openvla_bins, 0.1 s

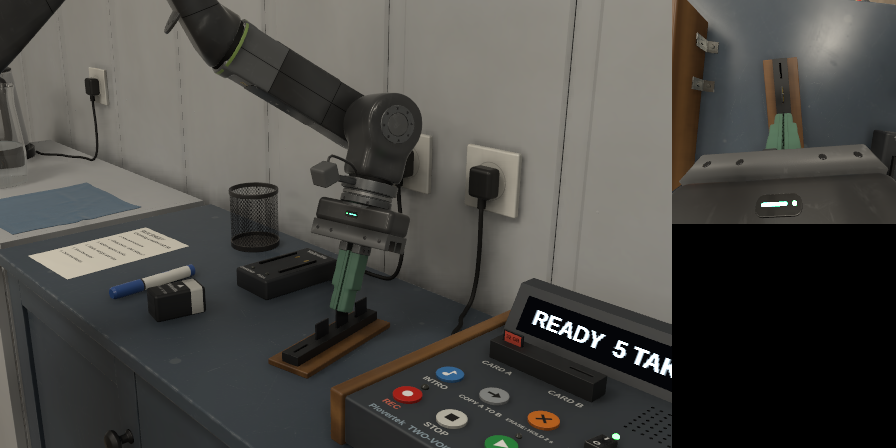R 8 95 958, -23 97 0, -80 -19 57, 1. Camera 436, 0 -95 -31

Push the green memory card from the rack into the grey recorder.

128 119 125 128 128 128 1
